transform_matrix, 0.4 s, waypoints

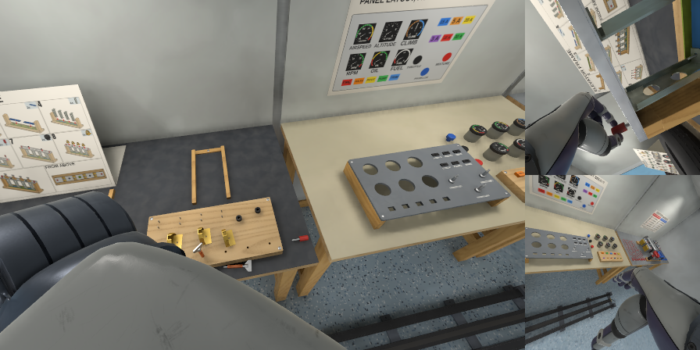R 392 -470 556, 0 0 -100, 100 0 0, 96, tips 15 -12 123, 21 106 124, 4 106 125, -13 107 122, -28 104 102. L -232 857 200, -48 85 -23, -87 -49 -1, 4, tips 16 -32 125, 16 -58 125, 6 -44 66, -10 -42 58, -21 -41 53. Base. Camera 112 42 699, 51 34 -79, 56 -83 0
right matrix: 0.001 1.000 0.000 0.392 1.000 -0.001 0.000 -0.470 0.000 0.000 -1.000 0.556; gripper: 0.096; thumb: 0.015 -0.012 0.123; index: 0.021 0.106 0.124; middle: 0.004 0.106 0.125; ring: -0.013 0.107 0.122; little: -0.028 0.104 0.102
left matrix: 0.121 -0.869 -0.479 -0.232 -0.196 -0.494 0.847 0.857 -0.973 -0.009 -0.230 0.200; gripper: 0.004; thumb: 0.016 -0.032 0.125; index: 0.016 -0.058 0.125; middle: 0.006 -0.044 0.066; ring: -0.010 -0.042 0.058; little: -0.021 -0.041 0.053
base: 0.000 0.000 0.000

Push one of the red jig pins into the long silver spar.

left matrix: 0.121 -0.870 -0.479 -0.232 -0.196 -0.494 0.847 0.857 -0.973 -0.008 -0.230 0.193; gripper: 0.000; thumb: 0.016 -0.038 0.123; index: 0.017 -0.052 0.124; middle: 0.006 -0.044 0.065
